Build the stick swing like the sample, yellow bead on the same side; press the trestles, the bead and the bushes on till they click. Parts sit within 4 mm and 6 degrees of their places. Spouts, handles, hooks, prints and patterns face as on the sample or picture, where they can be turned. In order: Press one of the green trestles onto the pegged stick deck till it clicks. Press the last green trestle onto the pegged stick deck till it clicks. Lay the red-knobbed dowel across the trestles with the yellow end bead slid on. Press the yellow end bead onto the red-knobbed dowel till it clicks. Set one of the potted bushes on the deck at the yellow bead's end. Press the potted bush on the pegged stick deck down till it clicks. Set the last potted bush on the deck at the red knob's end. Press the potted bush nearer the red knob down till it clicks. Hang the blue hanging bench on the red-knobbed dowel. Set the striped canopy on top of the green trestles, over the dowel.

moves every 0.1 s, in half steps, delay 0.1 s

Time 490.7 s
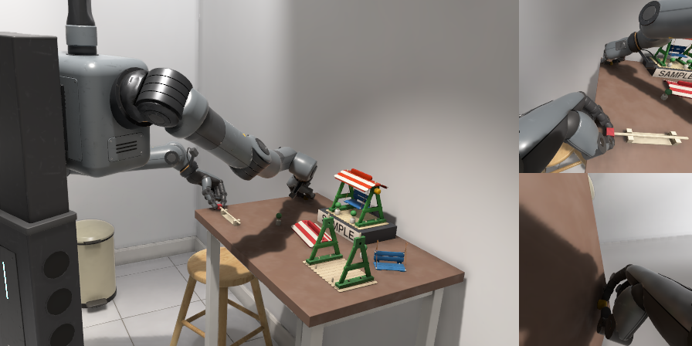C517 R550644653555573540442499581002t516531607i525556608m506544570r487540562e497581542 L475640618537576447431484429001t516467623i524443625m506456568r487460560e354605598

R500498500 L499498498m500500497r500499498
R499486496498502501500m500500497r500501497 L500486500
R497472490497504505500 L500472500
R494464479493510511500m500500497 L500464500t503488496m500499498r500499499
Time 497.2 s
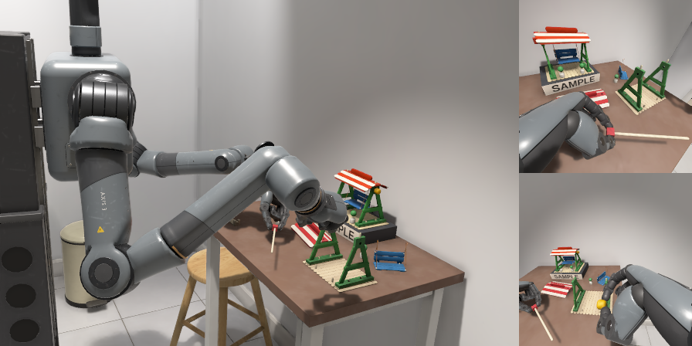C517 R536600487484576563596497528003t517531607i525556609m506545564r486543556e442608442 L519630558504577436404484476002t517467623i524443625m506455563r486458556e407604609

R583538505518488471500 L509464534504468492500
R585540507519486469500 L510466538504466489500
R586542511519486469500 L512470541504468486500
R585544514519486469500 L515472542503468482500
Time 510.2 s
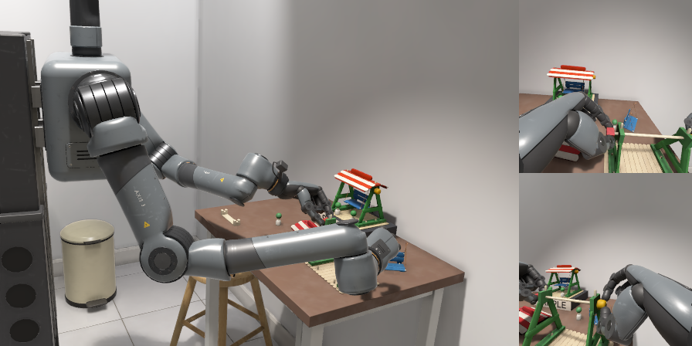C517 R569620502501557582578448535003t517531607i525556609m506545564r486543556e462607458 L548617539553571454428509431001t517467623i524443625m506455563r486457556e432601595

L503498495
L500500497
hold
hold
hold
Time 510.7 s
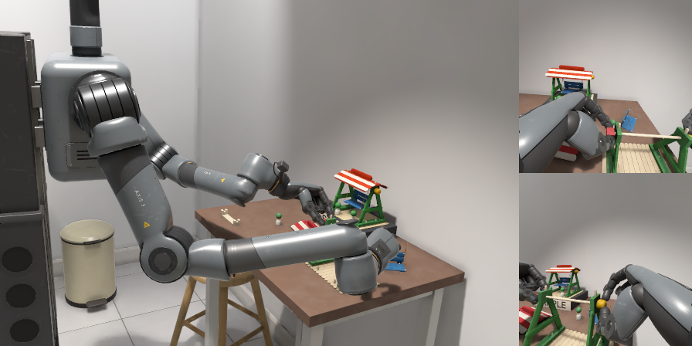C517 R569620502501557582578448535003t518531608i525556609m506545564r486543556e462607458 L549617538554571454428509431001t517467623i524443625m506455563r486457556e433600595

hold
Rt501504498i499496498 Lt502494498i500506498
Rt500501500i500499500 Lt500501500i500501500
Rt500499500i500501500 Li500499500
Rt500498500i500502500 Lt500501500i500498500
Rt500497500i500503500 Lt500502500i500498500
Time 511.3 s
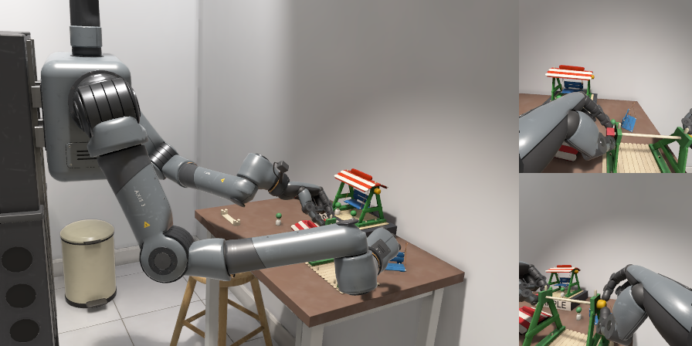C517 R569620502501557582578448535004t517530608i525556609m506545564r486543556e462607458 L549617538553571454428509431004t517469623i525442625m506455563r486457556e432600594

Rt500497500i500503500 Lt500503500i500498500
Rt500492500i501510500m500499504r500498504 Lt500505500i500494500m500501504r500501504
Rt500492500i501512500m500500506r500497506 Lt500503500m500502507r500502506
Rt500496500m500500506r500498507 Lm500501509r500502507
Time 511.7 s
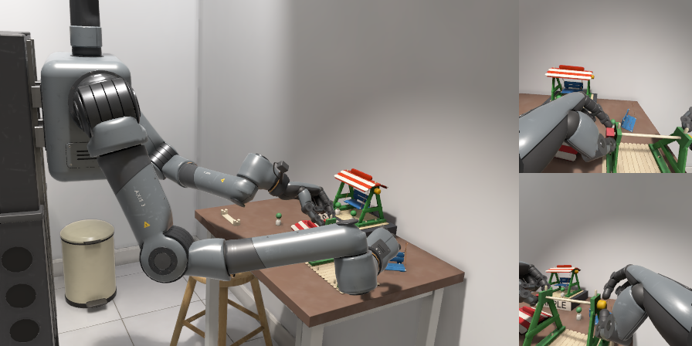C517 R569620502501557582578448535011t517526608i525562609m506545565r486542557e462607458 L549617538553571454428509431008t517472623i525438625m506456564r487458557e433600594

Rm500500506r500499506 Lr500501505
Rm500499505r500500504 Lm500499504r500500504
Rr500500503 Lm500499503
L500500500m500500502
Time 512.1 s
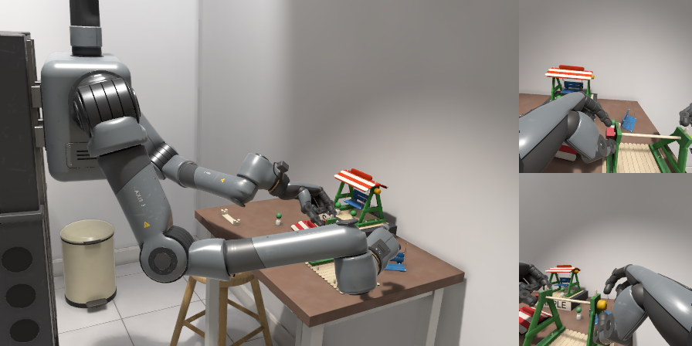C517 R569620502501557582578448535019t517522608i526571609m506544573r487540565e462607458 L549617538553571454428509431011t516473623i525434625m506456573r487460565e433600594

Rm500500501
hold
hold
R506496488t500494500i500505500 L494500512t500505500i500495500
R510492474t500489505i501511505 L489500522500502500500t500511500i501489500
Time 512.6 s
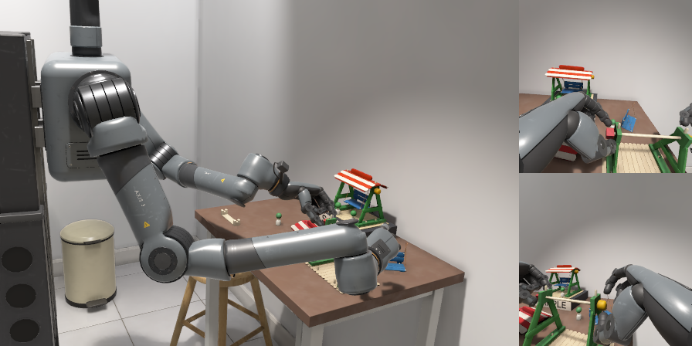C517 R569620502501557582578448535019t517522608i526571609m506544575r487540567e462607458 L549617538553571454428509431012t516473623i525434625m506456575r487460566e433600594

R511492466497500502500t500485512i501515513 L485502522503508498500t500513500i501487500
R507494467494500505500t500485514i501513514 L480504516506514495500
R491500469486502511500t500490510 L475508507509520495500
R474508474479502519500i500504503 L477510500511526494500
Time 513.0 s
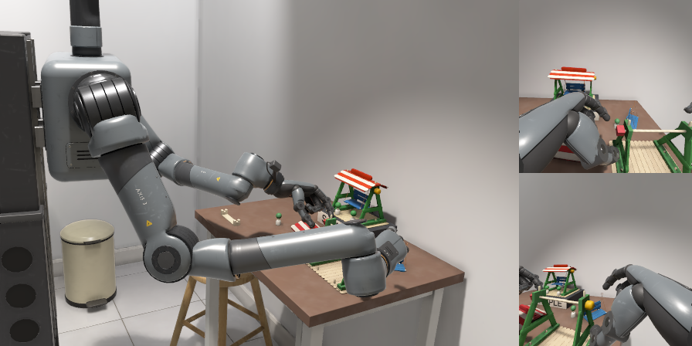C517 R571619495500559580579451536046t517504621i527589623m506544575r487540567e465605455 L545618542552571453424513437031t516486623i526421625m506456575r487460566e429601600

R465510479476502522500 L478510497512526493500
R465512482475502523500e478502479 L479510496512524493500e489486537
R472510487481502518500 L485506497508520494500
R483506491487502513500 L492504499505514496500
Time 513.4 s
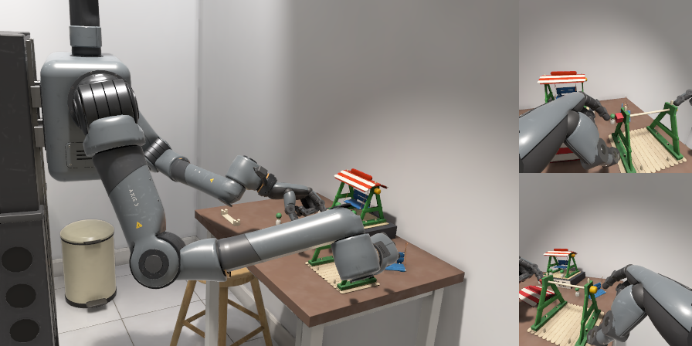C517 R563622490491572569586471542050t517502624i528592625m506544575r487540567e460606449 L540620541547573450415522453032t516487623i527420625m506456575r487460566e425599607

R491504495 L494502499
hold
hold
hold
R495500507498498501500 L504498492
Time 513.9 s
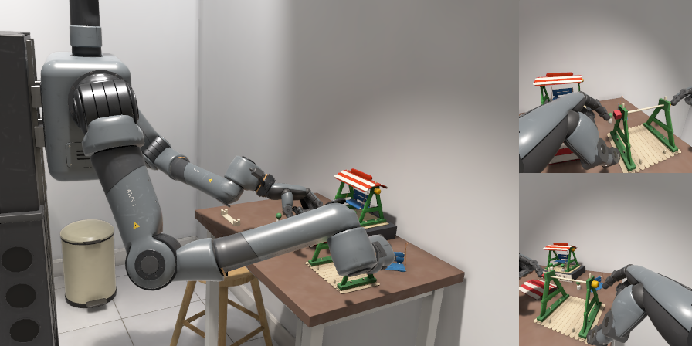C517 R562623489489574566587476542050t517501624i528592625m506544575r487540567e459606448 L539620541545573449413524457032t516487623i527420625m506456575r487460566e424598609

R492500512 L506498482502502499500
R491500515 L509498480
R492500516 L509498483
R491500520 L507498479
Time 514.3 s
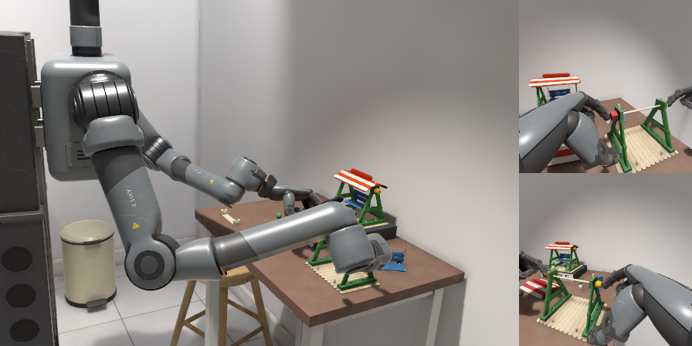C517 R561623490488575565587477543050t517501624i528592625m506544575r487540567e458606448 L541620538545574450413525458032t516487623i526421625m506456575r487460566e426598608

R489502524 L506498475
R489502524501494502500i500498501 L504500473i500498500
Li500497500
R490504526
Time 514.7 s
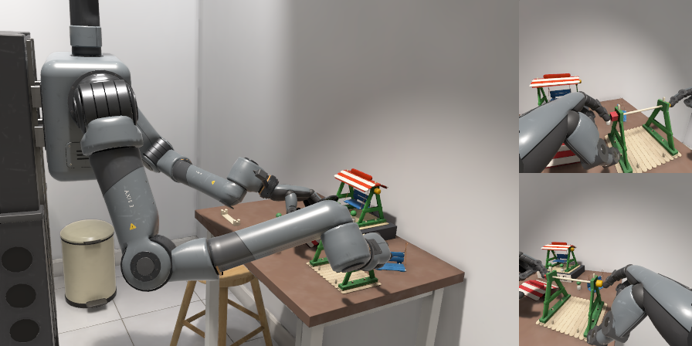C517 R560622490490575566589477539051t517501624i528595624m506544575r487540567e456607448 L542620538547574451414525455031t516487623i526422624m506456575r487460566e427599606

R490504526i499494501 L503498478i500496501
Ri499493501 Li500495501
Ri499492501
R490504523i499491501 L501498479
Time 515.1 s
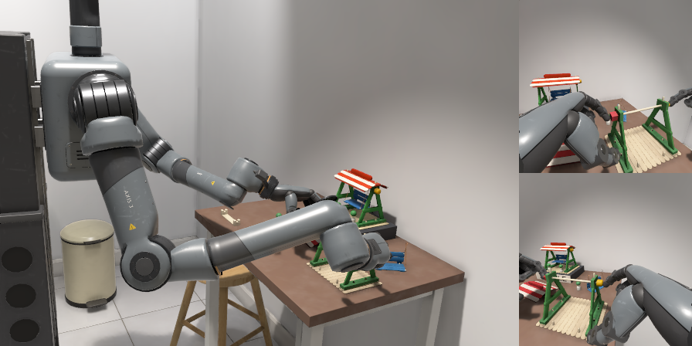C517 R560622490491574566589477538052t517501624i528596625m506544575r487540567e456607449 L542620538547574451414525455032t516487623i526422624m506456575r487460566e427599605

R494504515i499491501 L497498487i500494501
R498502504i499491501 L493498498
R505498493 L489496509i500496501
R512496480 L486492521e490490529
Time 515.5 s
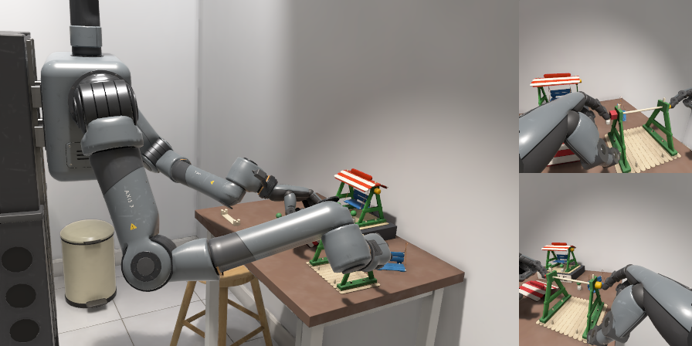C517 R560622490489574566589477540048t517501624i527588625m506544575r487540567e457607448 L541620538546573450414525456034t516487623i527418625m506456575r487460566e426599606

R516490469i500503500 L485488532i500502500e485486535
R515486468i501505500 L485488532i500504499e484488531
R509488480i501505499 L491492520e489494519
Li500502500e496498508
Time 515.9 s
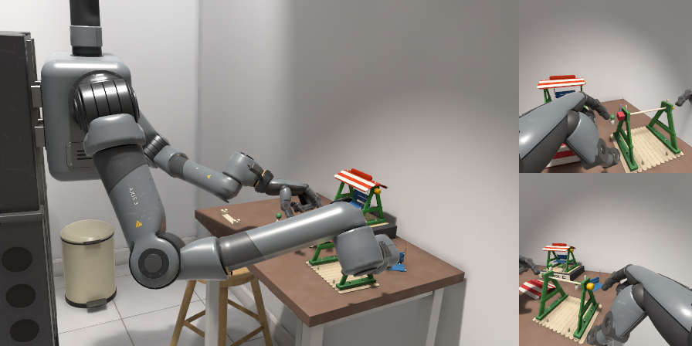C517 R563621485487574566587477543048t517501624i527589626m506544575r487540567e461604446 L538618544545573450413525458034t516487623i527418625m506456575r487460566e423597612

hold
R500500500 L500500500
hold
hold
R495504507500502500500 L505504493
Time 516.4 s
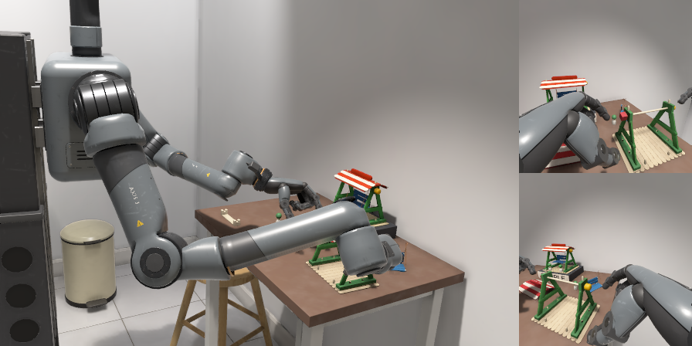C517 R564620484487574566587477543050t517501624i528591625m506544575r487540567e462604446 L537617544545573449413525458033t516487623i527420625m506456575r487460566e422597613

R491506515500504500500 L512508486500502500500
R487508518500504500500 L515510480500504500500
R487508518500504500500 L515508480
R488508520499504498500 L512506480499502498500
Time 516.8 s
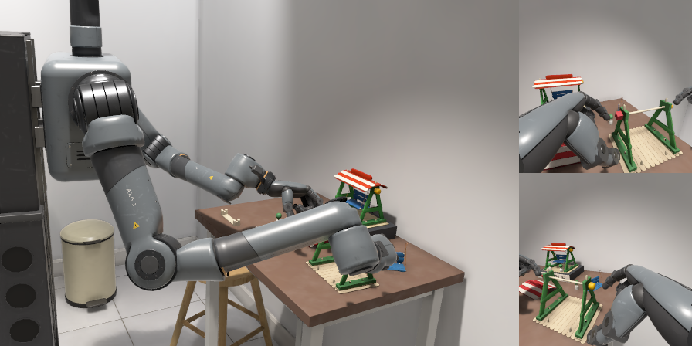C517 R562622487489574566588477541050t517501624i528591625m506544575r487540567e459605447 L540619541544574449412525459033t516487623i527420625m506456575r487460566e424597611

R489506519 L509504483
R490502516502502499500 L508502484
R491502515 L508500484
R492502516 L506500482
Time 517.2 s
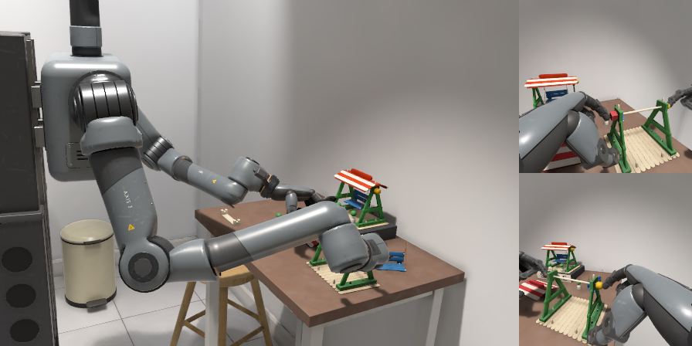C517 R560623490491575566589476539050t517501624i528591625m506544575r487540567e455607448 L542620538545573448412525459033t516487623i527420625m506456575r487460566e427598608

R492500522 L505498478
R490502529 L505498478i500499500
R489502532i500501501
R488502530
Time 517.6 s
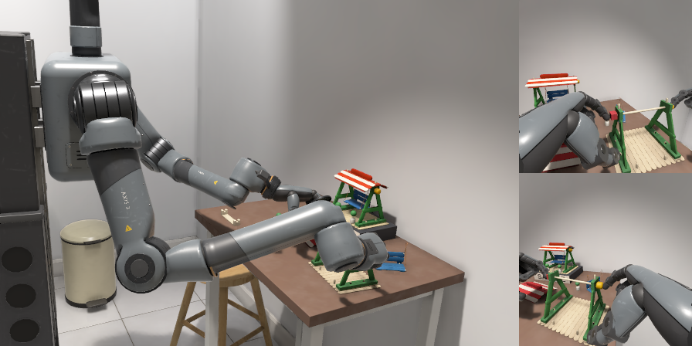C517 R559622491493574566590476536049t517501624i528590624m506544575r487540567e454608449 L543620538546574450413525457033t516487623i527420625m506456575r487460566e427599606

Ri500502501
R490504526 L499496473
hold
Ri500502500 Li500502501
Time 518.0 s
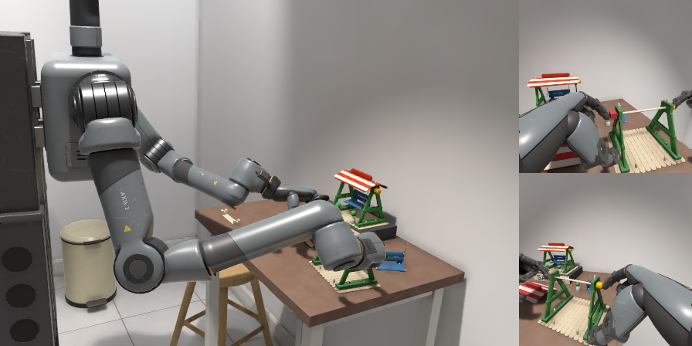C517 R559622491494574567591476535049t517501624i528591625m506544575r487540567e453608449 L543621538546574451414525456034t516487623i527418625m506456575r487460566e427599606

hold
L500496474i500503501
R495502517 L497496480i500504500e510488510
R499504508 L493496488e505488516
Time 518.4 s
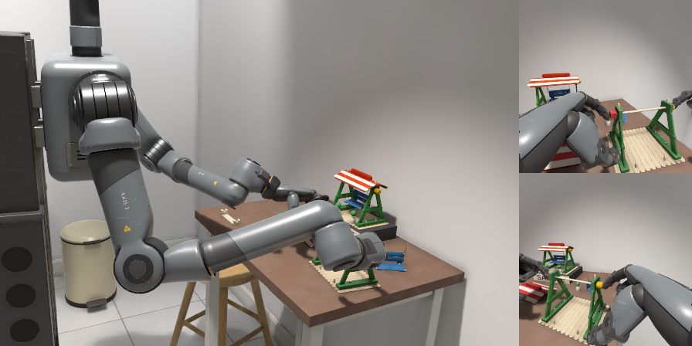C517 R559622491494574567591476535050t517501624i528592625m506544575r487540567e453608449 L543621539546573450414525456034t516487623i527418625m506456575r487460566e427599605

R501502502i500501500 L492496499500510500500i500504500e498490517
R505500493 L492498509
R509496480 L489494519
R513490472i500499500 L487490528i500499500
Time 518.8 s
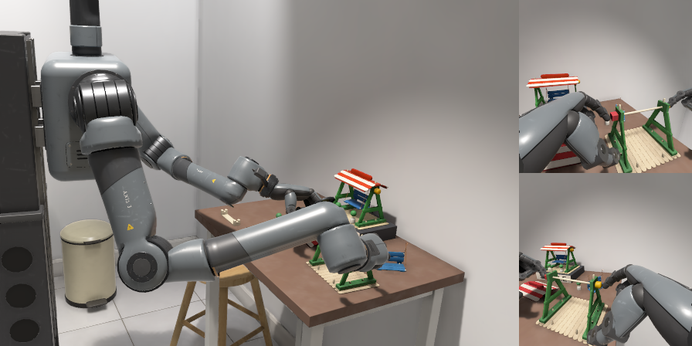C517 R560623490491574567589476538050t517501624i528593625m506544575r487540567e455607449 L541620540545573448412525459032t516487623i526422625m506456575r487460566e426598608

R512488470 L488488530
R510488474 L490490526i500498500
R506494485 L492494516
hold
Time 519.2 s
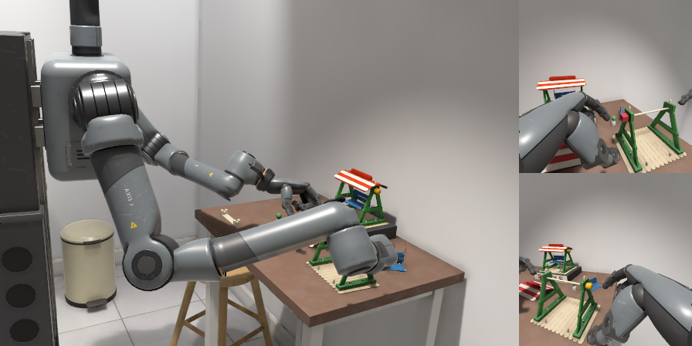C517 R562620484491574566589476539050t517501624i528592625m506544575r487540567e458605446 L538618545544573448412525460032t516487623i526421625m506456575r487460566e423596613

hold
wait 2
R487490500498500501500 L500488500
R471478502498502504500 L500474500
R450464504497506510500 L500460500e512482516
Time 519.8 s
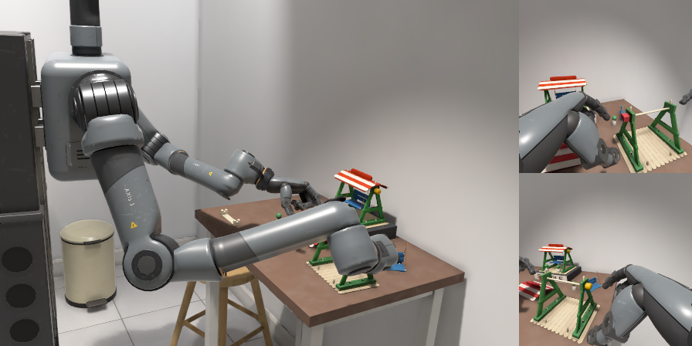C517 R562620484490575566589477539050t517501624i528592625m506544575r487540567e457605445 L538617546544573448412525460032t516487623i527420625m506456575r487460566e423596614

R435454505494510515500 L497454500e517480518
R427446507494512518500 L500460500e513484513
R425444509495512519500 L500472500
R427446507495510519500e463502491 L500484500
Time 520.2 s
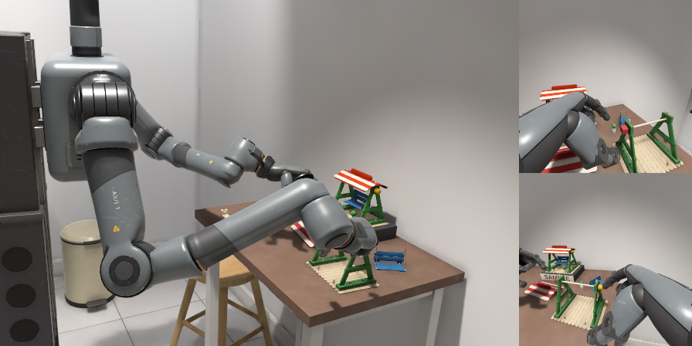C517 R549610485488576564593487534050t517501624i528592625m506544575r487540567e448607442 L538608545544573448412525460032t516487623i527420625m506456575r487460566e425592617

R433450505494508518500e469502494
R448462506497506512500e479500493
R464474503
R483488501500500503500
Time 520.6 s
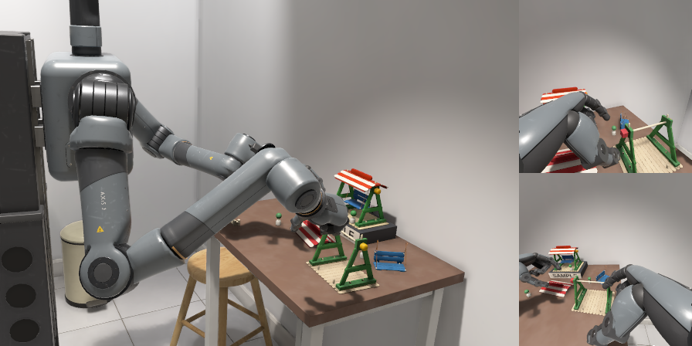C517 R534600486484577562596499527050t517501624i528592625m506544575r487540567e440608441 L538606545544573448412525460032t516487623i527420625m506456575r487460566e426591618

hold
hold
B500500499
B500500493
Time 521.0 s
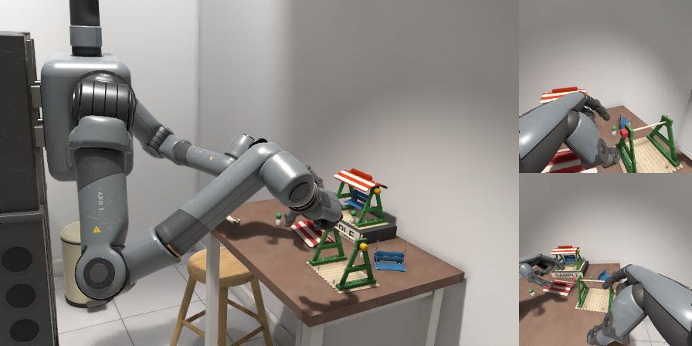C517 R532599486483577562596500527050t517501624i528592625m506544575r487540567e439608440 L538606545544573448412525460032t516487623i527420625m506456575r487460566e426591618

B500500481
R500498497 L500500497 B500500466
B500500452
R499500496 B500500442
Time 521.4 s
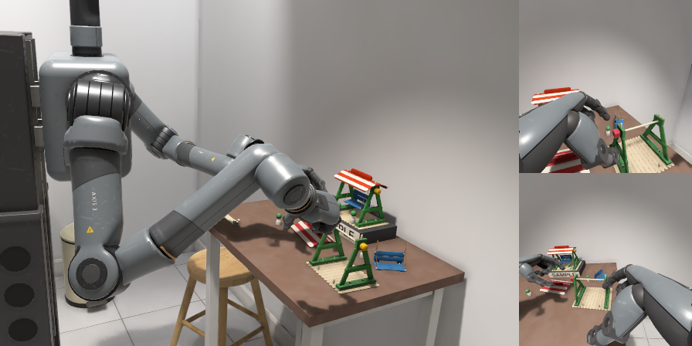C517 R531598480486577563598500522050t517501624i528592625m506544575r487540567e436608438 L539606539542573446410525464032t516487623i527420625m506456575r487460566e431591616

L500498497 B500500434
R499500498 B500500428
L499500498 B500500425
B500500424
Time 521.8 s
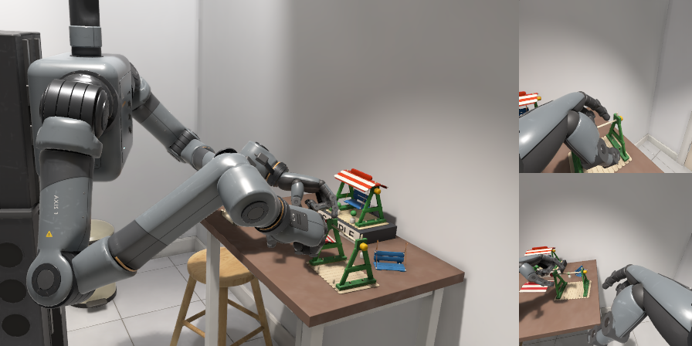C517 R521598454498577564600500503050t517501624i528592625m506544575r487540567e420608432 L541606511531573439405525482032t516487623i527420625m506456575r487460566e449591607

B500500426
B500500429
B500500437
B500500447
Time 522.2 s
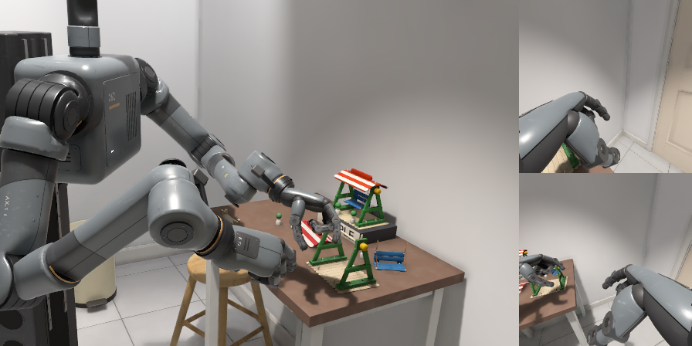C517 R505598428512577563598500481050t517501624i528592625m506544575r487540567e401608428 L536606478516573434403525503032t516487623i527420625m506456575r487460566e468592593

B500500458
B500500471
R502500503 L501500504 B500500485
R504500505 L502500506
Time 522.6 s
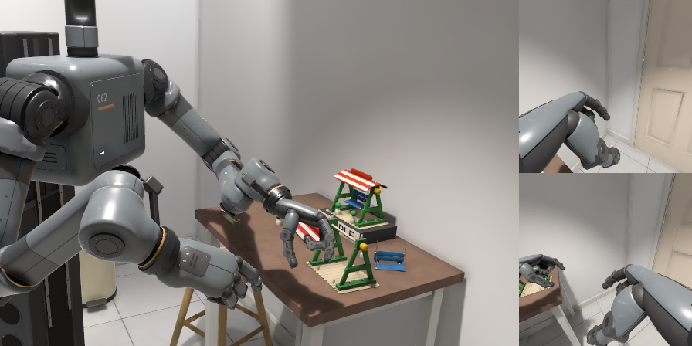C517 R492598414521577561595500468050t517501624i528592625m506544575r487540567e389608429 L530606460508573432405525516033t516487623i527420625m506456575r487460566e478592583

hold
hold
hold
hold
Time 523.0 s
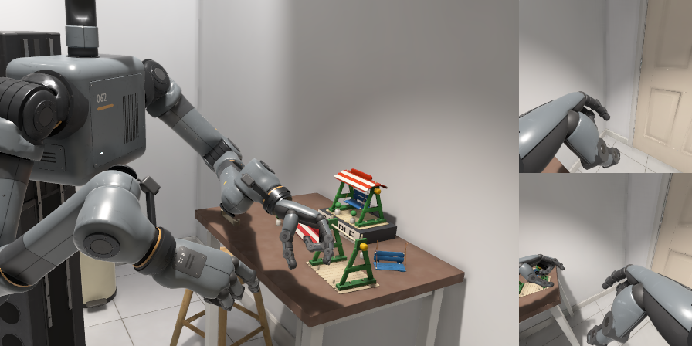C517 R492598414521577561595500467050t517501624i528592625m506544575r487540567e389608429 L530606460507573432405525517032t516487623i527420625m506456575r487460566e478591583

hold
Lt500503501i500496501m500500504
Lt500511501i501488501m500495522
Lt500519500i502480499m500471542
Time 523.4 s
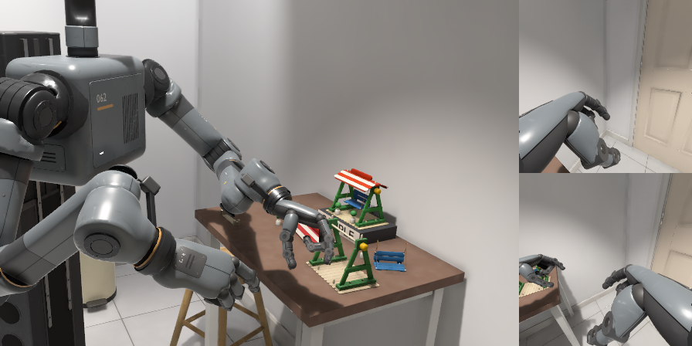C517 R492598414521577561595500468050t517501624i528592625m506544575r487540567e389608429 L530606460507573432405525517036t516489624i527417626m506457578r487460566e478591583

Lt501521498i502481498m500448542
Li501489498m500449524
Li501494498m500464506
Lm500483500
